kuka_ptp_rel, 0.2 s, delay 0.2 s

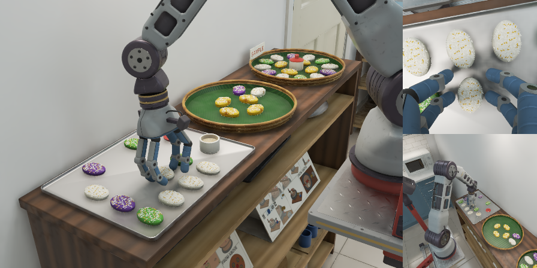R joints -31 30 112 9 45 -57, 672 273 24, -16 3 -99, 15 99 0, 45, tips 18 -30 147, 18 30 147, -18 30 147, -18 -30 147. Torso joints 418. Camera 139 914 544, 50 -73 -46, -83 -56 -3

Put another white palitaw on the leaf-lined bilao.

PTP_REL {A1 -0.06, A2 -0.07, A3 0.14, A4 0.02, A5 -0.08, A6 0.03}
GRIP(35.8)
SET_thumb({thumb_x 0.0, thumb_y 6.1, thumb_z 0.0})
SET_index({index_x 0.0, index_y -5.2, index_z 0.0})
SET_middle({middle_x 0.0, middle_y -5.2, middle_z 0.0})
SET_ring({ring_x 0.0, ring_y 5.2, ring_z 0.0})
